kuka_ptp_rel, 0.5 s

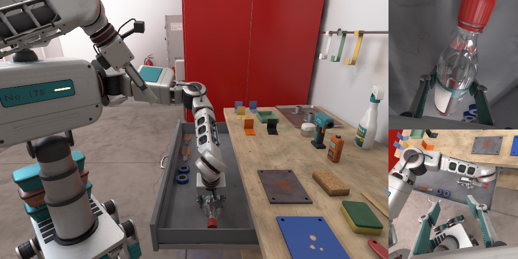R joints 111 -4 -74 78 -98 90 -8, 434 222 492, 0 54 -84, 93 -30 -20, 68. L joints 82 39 -109 78 -129 106 -38, 536 395 26, -25 29 -92, -71 -70 -2, 66. Torso joints 300. Camera 1025 -132 650, -68 62 -39, 68 73 -3

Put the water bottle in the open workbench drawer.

L: PTP_REL {A1 -0.52, A2 0.31, A3 0.36, A4 0.09, A5 0.02, A6 -0.86, A7 0.32}
L: GRIP(100.3)
